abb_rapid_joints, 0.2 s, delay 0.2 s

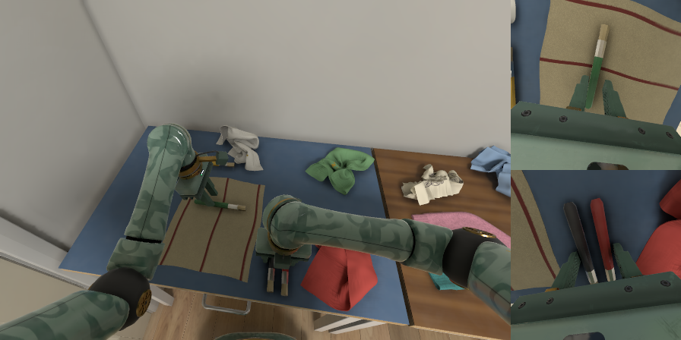R joints 46 24 -80 111 82 -116 126, 317 -58 793, 0 0 -100, -11 -99 0, 56. L joints 29 -3 -8 89 75 -144 -27, 471 121 827, -5 -27 -96, -99 16 1, 24. Torso joints 346. Base. Head 0 52. Camera 138 0 1376, 62 0 -79, 0 -100 0
T_ROB_R: MoveAbsJ [46.2,23.6,-79.9,111.2,82.0,-115.7,126.4], vmax, fine, tool0;
T_ROB_R: g_MoveTo 55.6;
T_ROB_L: MoveAbsJ [29.0,-2.9,-8.4,88.7,74.9,-144.3,-26.8], vmax, fine, tool0;
T_ROB_L: g_MoveTo 24.1;
Set_torso [346.4];
Set_base [0.0,0.0,0.0];
Set_head [0.1,52.0];

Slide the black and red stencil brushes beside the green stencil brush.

T_ROB_R: MoveAbsJ [46.2,23.6,-79.9,111.1,81.9,-115.6,126.3], vmax, fine, tool0;
T_ROB_R: g_MoveTo 49.6;
Set_base [0.0,-0.1,0.0];
